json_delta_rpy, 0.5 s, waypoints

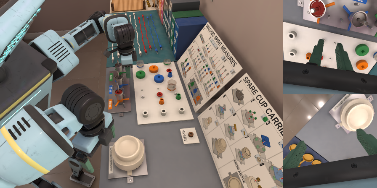R 497 -22 237, 0 0 -100, 0 100 0, 110. L 362 404 162, 0 0 -100, -49 87 0, 27. Base. Camera 737 -219 755, -31 63 -71, 91 41 -4

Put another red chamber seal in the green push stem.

{"right": {"position": {"x": 0.1, "y": 0.0, "z": 0.0}}, "left": {"position": {"x": 70.2, "y": 167.8, "z": -71.3}, "rotation": {"roll": 0.3, "pitch": -0.1, "yaw": 0.0}}}
